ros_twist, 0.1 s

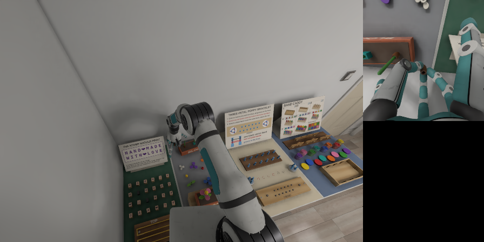R 654 201 101, 1 0 -100, 59 81 1, 12, tips 0 -14 146, 103 -33 137, 8 11 146, -8 11 146, -100 -32 139. Base. Camera 24 185 1009, 69 -4 -73, -5 -100 0

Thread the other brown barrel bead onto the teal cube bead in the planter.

twist: {linear: {x: 0.022, y: -0.092, z: 0.196}, angular: {x: 0.01, y: 0.02, z: -0.54}}
gripper: {position: 0.000}
thumb: {thumb_x: 0.000, thumb_y: 0.000, thumb_z: 0.000}
index: {index_x: -0.010, index_y: 0.007, index_z: 0.003}
middle: {middle_x: 0.000, middle_y: 0.000, middle_z: 0.000}
ring: {ring_x: 0.000, ring_y: 0.000, ring_z: 0.000}
little: {little_x: 0.000, little_y: 0.000, little_z: 0.000}
cmd_vel: {linear: {x: 0.000, y: 0.000}, angular: {z: 0.00}}
